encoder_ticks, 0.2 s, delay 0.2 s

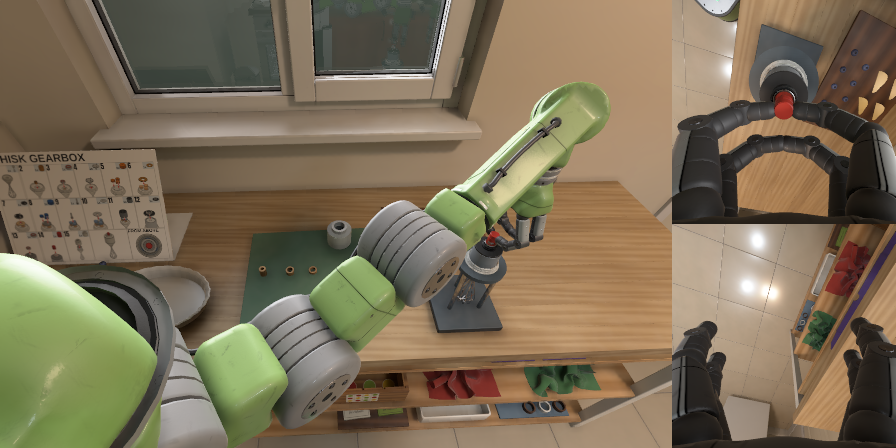R joints 30 -1 95 23 109 161 28, 473 -426 185, 0 0 -100, 64 77 0, 126, tips 18 -74 147, 18 74 147, -18 74 147, -18 -74 147. L joints -24 57 42 13 58 -146 -51, 628 -51 243, 0 0 -100, 69 72 0, 11, tips 19 13 130, 18 -14 131, -18 -5 130, -18 5 130. Torso joints 704. Base. Head 28 46. Camera 105 36 712, 61 33 -72, 47 -88 0
2392,2042,3125,2314,3285,3878,2370,126,18,-74,147,18,74,147,-18,74,147,-18,-74,147,1771,2693,2523,2198,2713,391,1466,11,19,13,130,18,-14,131,-18,-5,130,-18,5,130,704,0,0,2048,2367,2569

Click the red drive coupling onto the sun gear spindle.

2391,2044,3122,2314,3285,3878,2371,126,18,-74,147,18,74,147,-18,74,147,-18,-74,147,1772,2690,2518,2204,2709,396,1461,0,18,-3,119,18,12,112,-18,19,111,-18,-19,111,704,0,0,2048,2367,2569
